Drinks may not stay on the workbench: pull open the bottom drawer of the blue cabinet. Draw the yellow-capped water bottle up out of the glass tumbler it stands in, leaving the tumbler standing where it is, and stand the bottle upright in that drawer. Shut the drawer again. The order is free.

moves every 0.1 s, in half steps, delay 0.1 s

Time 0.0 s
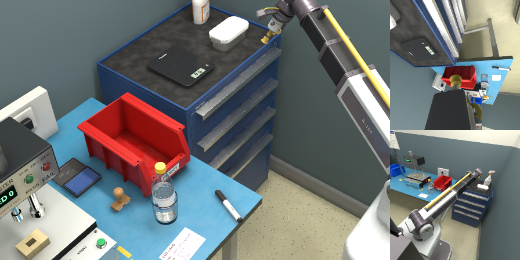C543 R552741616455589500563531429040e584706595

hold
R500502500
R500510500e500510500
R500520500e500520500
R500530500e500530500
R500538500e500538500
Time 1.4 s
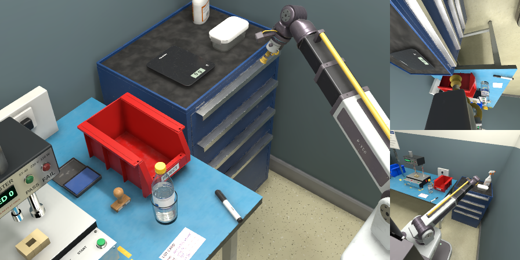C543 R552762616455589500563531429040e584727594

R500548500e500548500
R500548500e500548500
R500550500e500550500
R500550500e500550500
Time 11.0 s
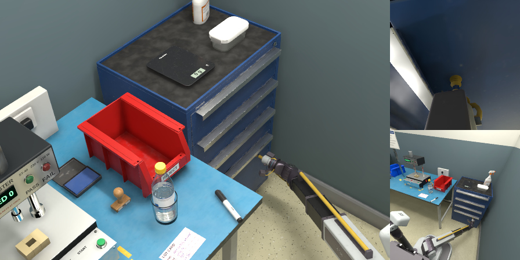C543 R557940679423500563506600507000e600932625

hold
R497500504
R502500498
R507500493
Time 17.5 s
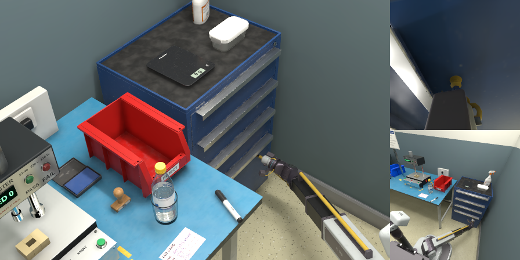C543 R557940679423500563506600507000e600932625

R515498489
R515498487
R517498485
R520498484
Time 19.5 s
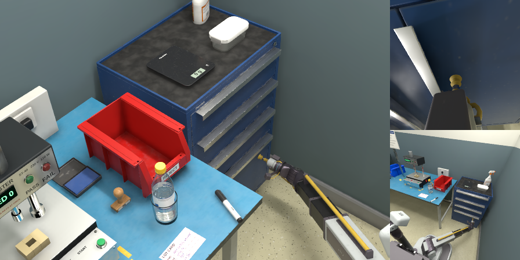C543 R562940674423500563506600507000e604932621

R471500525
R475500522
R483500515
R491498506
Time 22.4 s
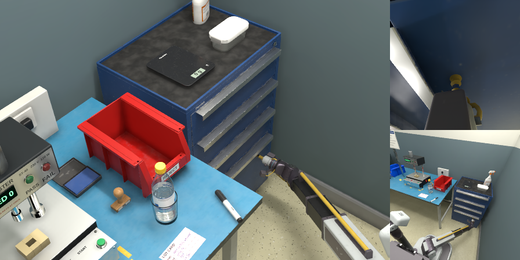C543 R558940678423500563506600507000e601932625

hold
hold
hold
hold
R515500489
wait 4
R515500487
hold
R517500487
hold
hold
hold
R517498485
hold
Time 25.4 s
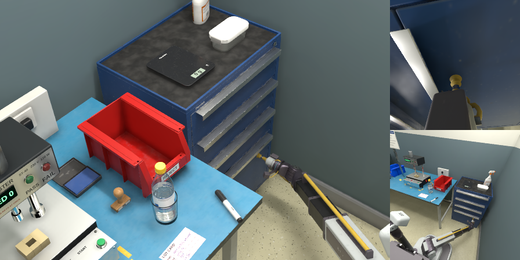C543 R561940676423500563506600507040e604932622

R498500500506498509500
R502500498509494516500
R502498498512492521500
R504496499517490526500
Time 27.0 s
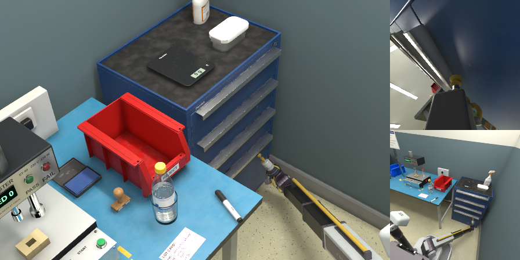C543 R561937675439426527437567539040e595962641

R497494504512494521500
R498496502509494514500
hold
hold
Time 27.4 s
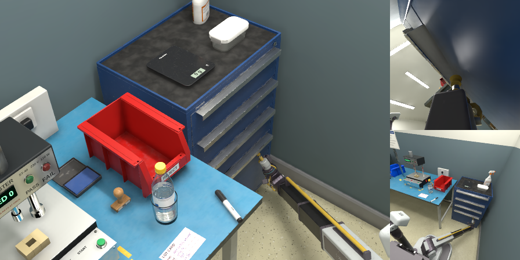C543 R560936676447417519428556541040e592965645

hold
R500494502
R497486504
R498478502
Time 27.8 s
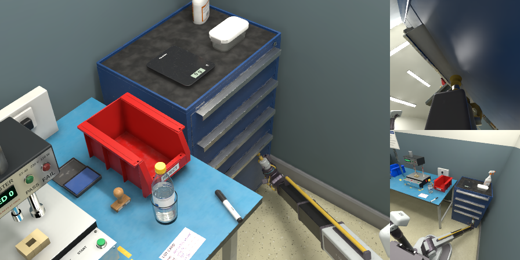C543 R560935676447417519427555541040e591964646

R498476502
R500478500
R500480500
R500484500
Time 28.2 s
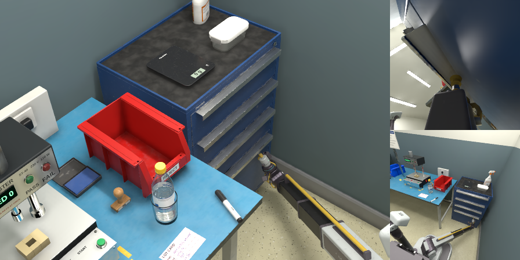C543 R560930676447417519427555541040e591960645

R502488500
R505494497
R505496495
R507496493
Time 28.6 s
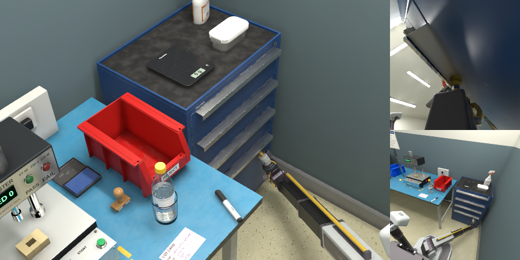C543 R560929676447417519427555541040e592958645

R507496493
R510496492
R510496492502500502500
R510494490
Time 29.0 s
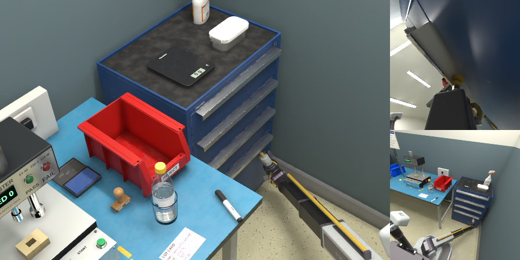C543 R561929675447417519427555540040e592958644

R513492488
R513492488
R513492488
hold
R515492489
hold
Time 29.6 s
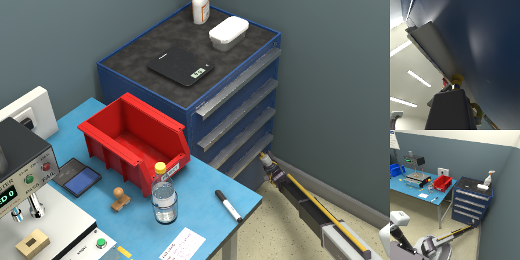C543 R562929675448417518427555540040e593958644

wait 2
R515492487
R517492487
R517490485
R515490487
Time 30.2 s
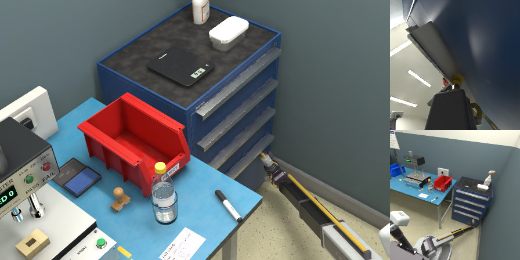C543 R562929674448417518427555541040e594958643

R513490488
R512492490
hold
hold
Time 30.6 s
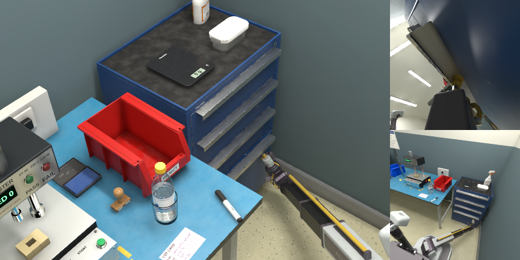C543 R564929673448416518427554541040e594958643

hold
hold
R509494494
R516494489
R527496479
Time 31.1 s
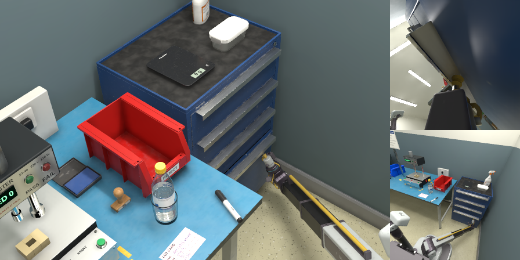C543 R565928672448416518427554541040e595958642

R537498471
R549500461498500498500
R559498451
R571498443497500493500
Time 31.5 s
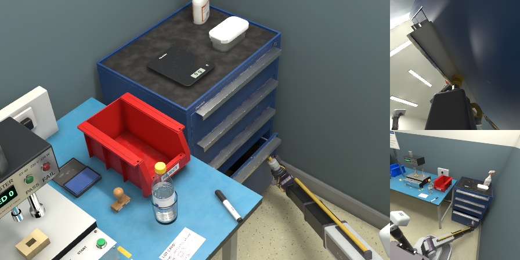C543 R573929666447417519427555540040e603958635

R575496440496500489500
R578498438495500485500
R578498436495500483500
R578498436495500483500
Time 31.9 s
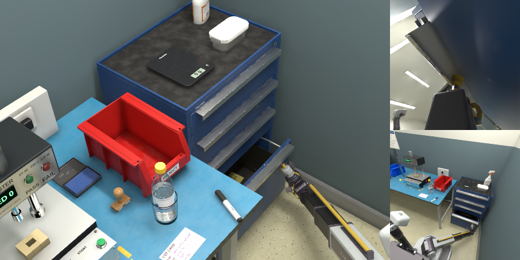C543 R585929656441422521432562539040e614956625

R578498436493500482500
R573498441495500485500
R566498446495500487500
R556498456
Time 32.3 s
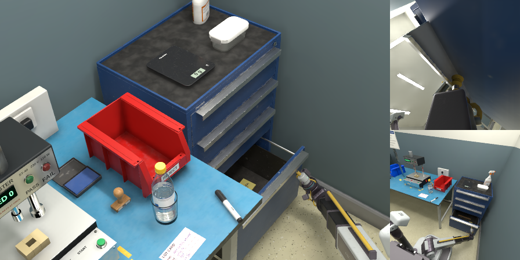C543 R599929644433429523439570537040e631952612

R544498464499500496500
R531498476
R522498484
R512500492499500496500
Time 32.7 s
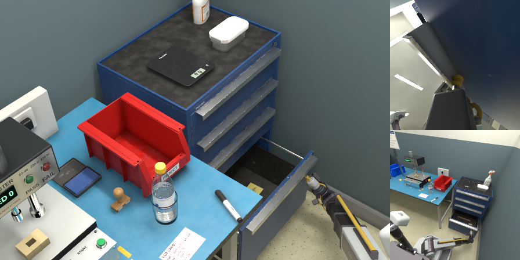C543 R607929638431432524441572536040e640950604

R505504497498500491500
R502508498495500485500
R500514500492500478500
R500516500487500471500
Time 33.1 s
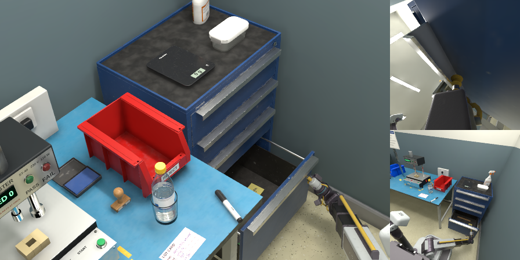C543 R608931637425439526448579534040e643948602

R500518500486500467500
R502518498487500463500
R505518497487500463500
R512518490487500463500
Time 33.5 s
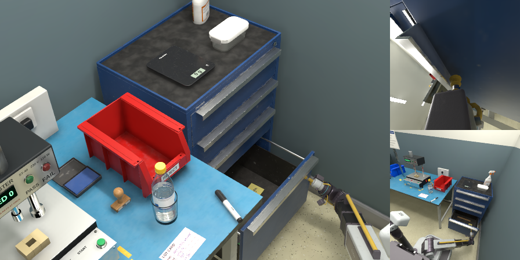C543 R608934637414458530465590527040e647944600

R520518484487500463500
R527510477487500463500
R530500473487500463500
R540480465485500462500
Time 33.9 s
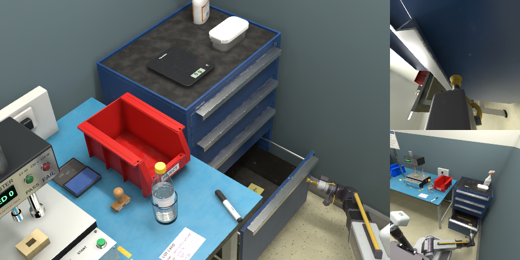C543 R612937633407484533489598519040e653935596

R544458462487500463500
R534436472488500467500
R517430487491500472500
R505442497494500480500
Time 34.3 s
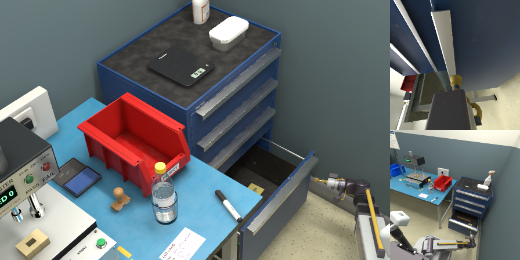C543 R619928627406509533513599510040e660918588

R500460498496500489500
R500480500
hold
hold
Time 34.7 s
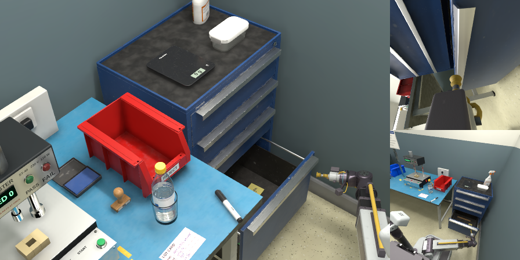C543 R620921627407517533520598508040e660906587

hold
hold
R500496500e500496500
R500488500e500488500
R500478500e500478500
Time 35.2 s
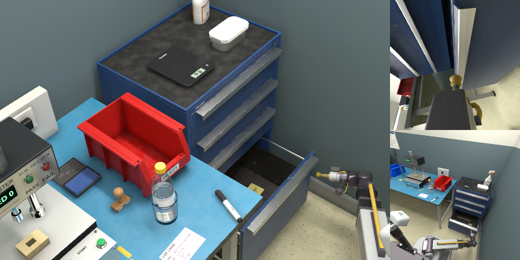C543 R620920627407516533520598508040e660905588

R500472500e500472500
R500462500e498462500
R500454500e498454500
R500446500e498446500
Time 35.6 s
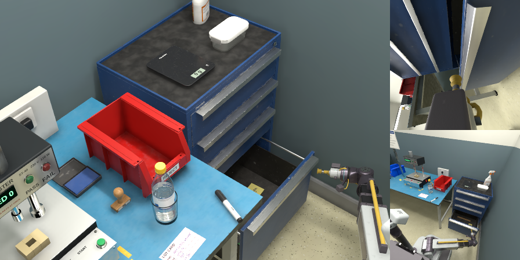C543 R620914627407516533520598508040e660901588

R500442500e498442500
R500440500e498442498
R500444500e498444498
R500450500e498450500
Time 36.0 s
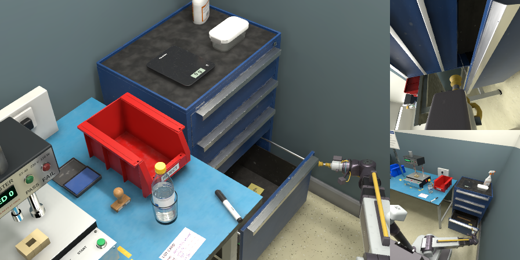C543 R620902627407516533520598508040e660890588

R500452500e500452500
R500448500e500448500
R500448500e500448500
R500450500e498450500
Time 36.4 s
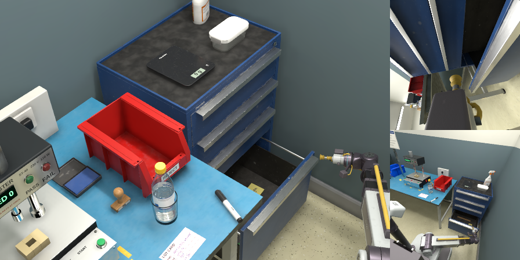C543 R620892627407516533520598508040e660879588

R500450500e500450500
R500450500e500450500
R500450500e500448500
R500450500e500450500
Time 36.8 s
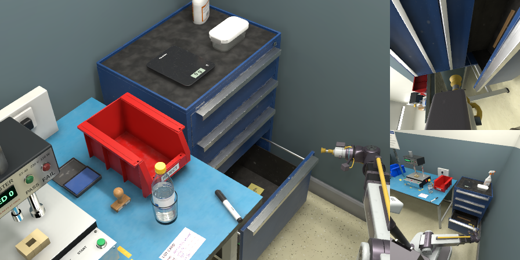C543 R620881627407516533520598508040e660867588

R500450500e500450500
R500450500e500450500
R500450500e500450500
R500452500e500452500
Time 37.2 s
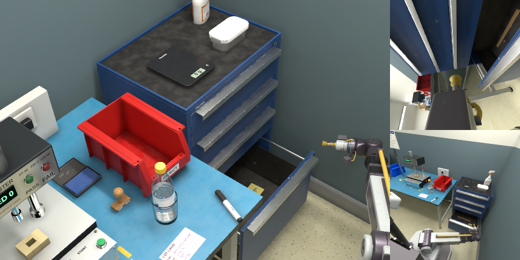C543 R620871627407516533520598508040e660857588

R500450500e500450500
R500454500e500452500
R500450500e500450500
R500452500e500450500
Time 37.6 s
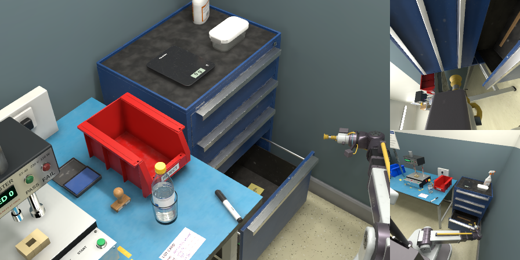C543 R620863627407516533520598508040e660850588

R500448500e498448498
R500450500e500450498
R500450500e500450500
R500456500e500454500
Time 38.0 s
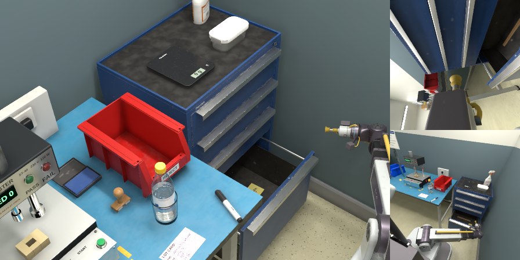C543 R620853627407516533520598508040e660840588

R500464500e500462500
R500474500
R500482500e500482500
hold
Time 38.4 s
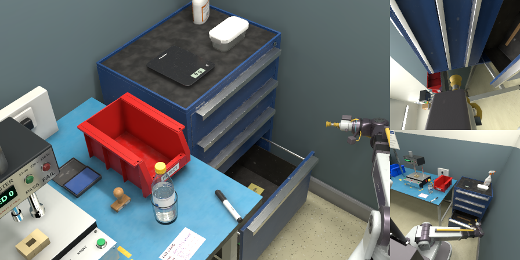C543 R620846627407516533520598508040e660832588

hold
hold
hold
R490490498
R481482494
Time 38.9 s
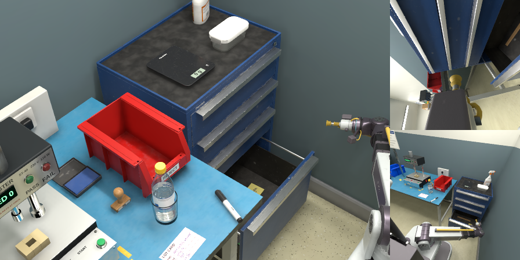C543 R620845627407516533520598508040e660831588

R459468490499502496500
R444454485496504491500
R423438478493508484500
R416430473490512478500
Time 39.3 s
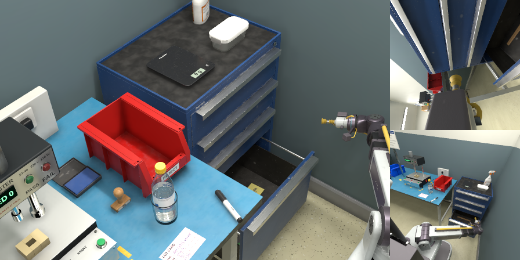C543 R611838625408521534524597506040e650821583

R410426470489514471500
R413428466486516469500
R416428463484518468500
R418428459484518468500
